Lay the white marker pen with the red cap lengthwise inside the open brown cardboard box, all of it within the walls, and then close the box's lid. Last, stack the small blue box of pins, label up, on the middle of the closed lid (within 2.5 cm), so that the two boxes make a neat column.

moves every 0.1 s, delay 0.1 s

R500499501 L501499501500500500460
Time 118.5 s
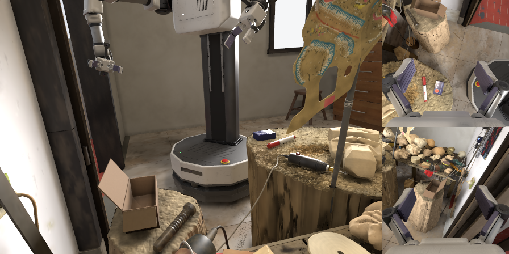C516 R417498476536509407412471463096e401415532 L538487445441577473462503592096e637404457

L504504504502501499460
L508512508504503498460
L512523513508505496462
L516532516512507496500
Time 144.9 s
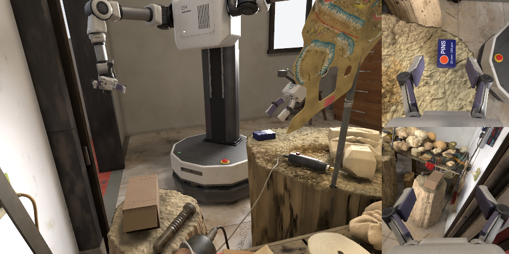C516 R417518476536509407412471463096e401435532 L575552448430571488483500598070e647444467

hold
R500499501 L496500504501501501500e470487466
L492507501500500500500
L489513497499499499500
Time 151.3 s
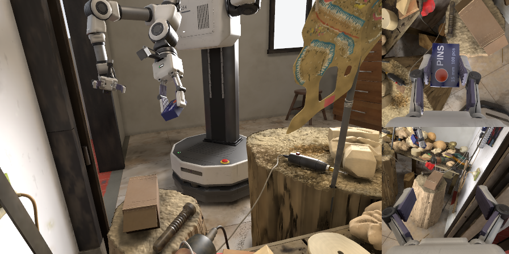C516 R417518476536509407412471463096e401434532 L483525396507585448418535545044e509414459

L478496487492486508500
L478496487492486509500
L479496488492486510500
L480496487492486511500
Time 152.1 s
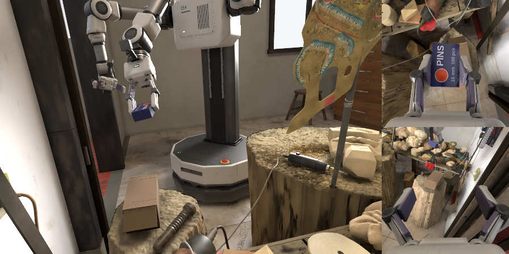C516 R417518476536509407412471463096e401434532 L466523385510575434401517503044e503428462

L483497491494489512500
L487497493495491510500
L492498495496493507500
L497499498
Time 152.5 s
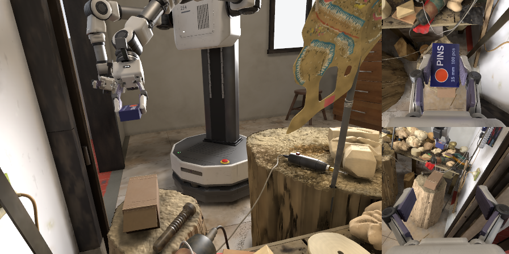C516 R417518476536509407412471463096e401434532 L460523381510571430401502488044e502436462

hold
L501499501
hold
hold
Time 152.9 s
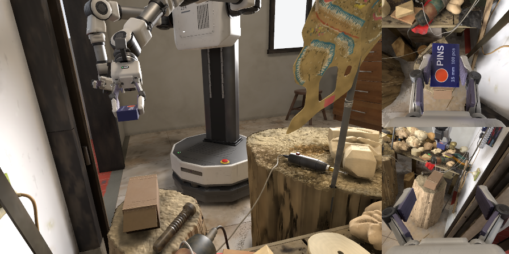C516 R417518476536509407412471463096e401434532 L459523380510570430401500486044e502438462

R501501500 L502500501
R501505500e501508499 L502504501e501511499
R501511500e501515499 L502511501e501518499
R501518501e501522500 L502519501e501525499
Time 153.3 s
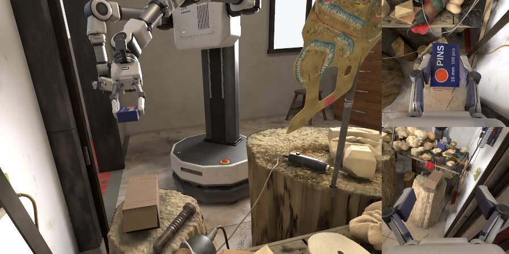C516 R417519476536509407412471463096e401435532 L459524381510570430401500486044e502439462

R501524501e501527499 L501524500e501530499
R501526501e501529499 L501526500e501532499
R501526500e501529499 L501525501e501531499
R501523500e501526499 L502522501e501529499
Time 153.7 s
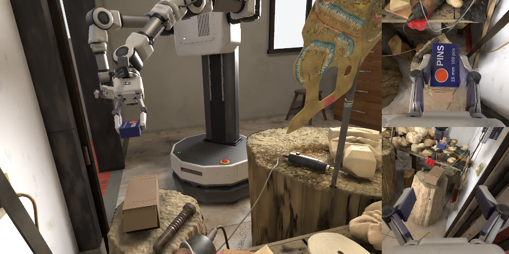C516 R417529476536509407412471463096e401444532 L459534380510570430401500486044e502449462

R501520500e501524499 L502519501e501526499
R501517500e500520500 L502516501e501523499
R501520501e500523500 L502520501e501526499
R501522501e500525500 L501522501e501528499
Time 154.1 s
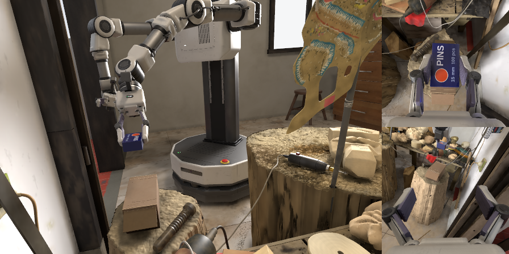C516 R417538476536509407412471463096e401453532 L459542380510570430401500486044e502457462

R501524500e501527499 L501524501e501530499
R501522500e501525499 L501522501e501528499
R501520500e501524499 L501520501e501526499
R500519501e500522500 L501518501e501525499
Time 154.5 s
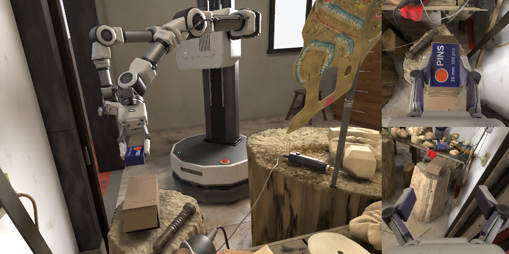C516 R417547476536509407412471463096e401462532 L459552380510570430401500486044e502467462

R500518501e500521500 L502517501e501523499
R501516500e500519500 L502516501e501522499
R501516500e500520500 L502517501e501523499
R501515500e500518500 L501515501e500521500
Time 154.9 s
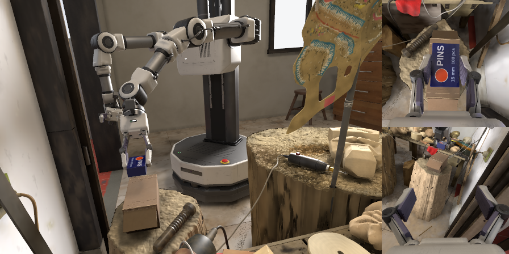C516 R417554476536509407412471463096e401470532 L459559380510570430401500486044e502474462

R501510500e500513500 L501509501e500515500
L501503501
hold
hold
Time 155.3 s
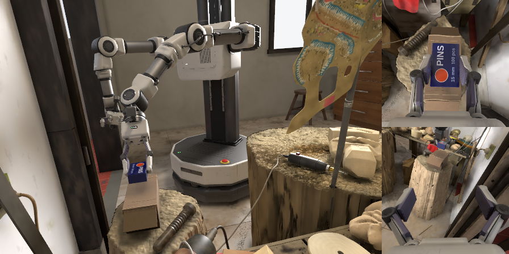C516 R417558476536509407412471463096e401474532 L459562380510570429401500486044e502478462

R500500501
hold
hold
R501499500 L502506500
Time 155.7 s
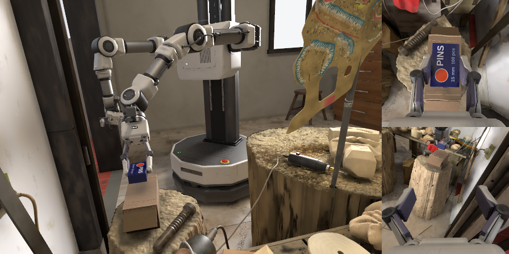C516 R417558476536509407412471463096e401474532 L459563380510570430401500486044e502479462

L503514498
L503519497
L503518497
L502514498
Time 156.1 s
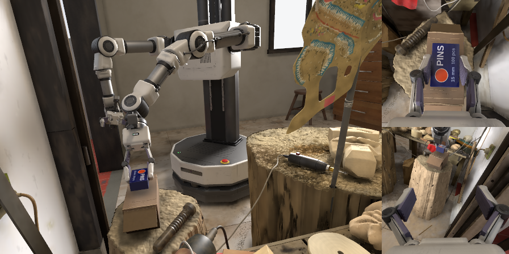C516 R417558476536509407412471463096e401474532 L460568379510570430401500486044e502484462

L502511500
L501506501
hold
hold
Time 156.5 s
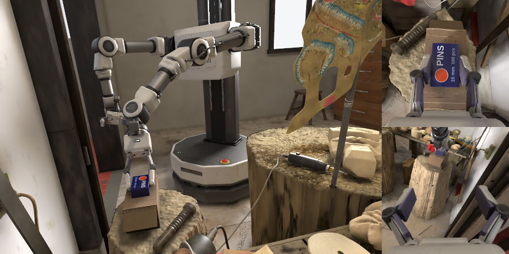C516 R417558476536509407412471463096e401474532 L460572379510570429401500486044e503490462

L502501501500499500522
hold
hold
hold
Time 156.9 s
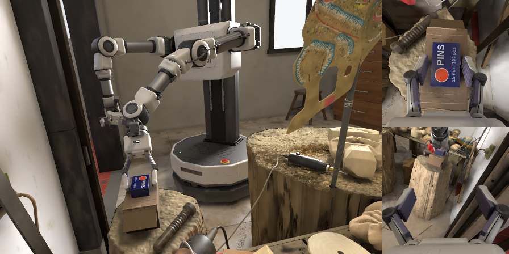C516 R417558476536509407412471463096e401474532 L460573379511570430401501485066e504492462

L501497502
L500490505
L500479508
L505467514
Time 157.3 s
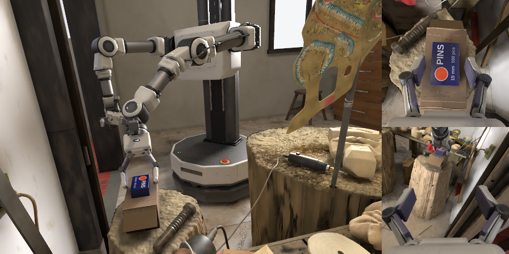C516 R417558476536509407412471463096e401474532 L459571380511570429401500486066e503490462

L513461519
L521460523501500500500
L526463525
L525470522
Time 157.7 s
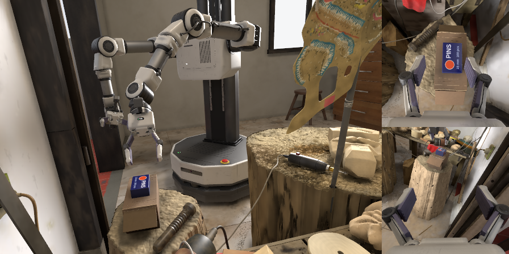C516 R417558476536509407412471463096e401474532 L464556387510570429401500486066e501467465

L520477517
L512487509
L506495504
L503499501
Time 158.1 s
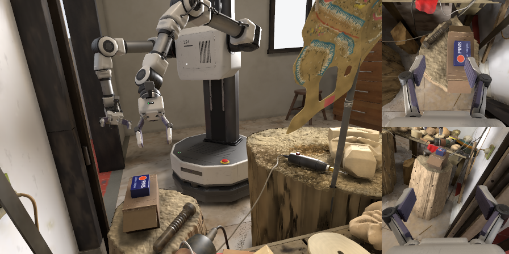C516 R417558476536509407412471463096e401474532 L470548393510570430401500486066e501451469

hold
hold
hold
hold
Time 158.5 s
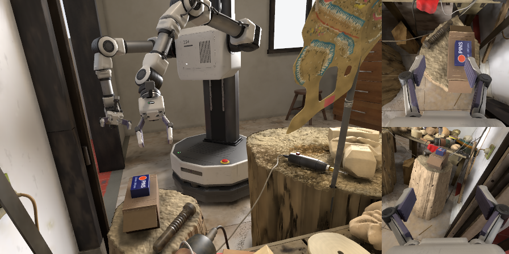C516 R417558476536509407412471463096e401474532 L471549393510571430401500486066e501451469

L501500500
hold
hold
hold
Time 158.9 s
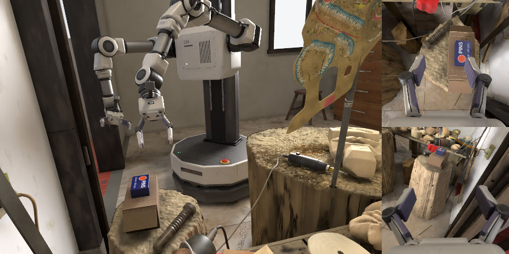C516 R417558476536509407412471463096e401474532 L471549393511571430401500486066e501451469

hold
hold
hold
hold
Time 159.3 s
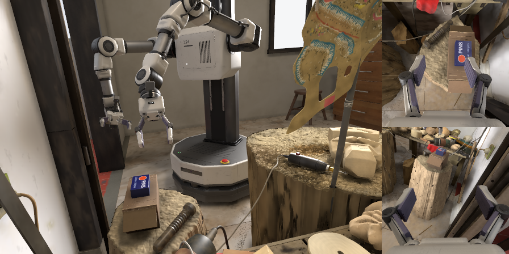C516 R417558476536509407412471463096e401474532 L471549393510571430401500486066e501451469

hold
hold
hold
hold
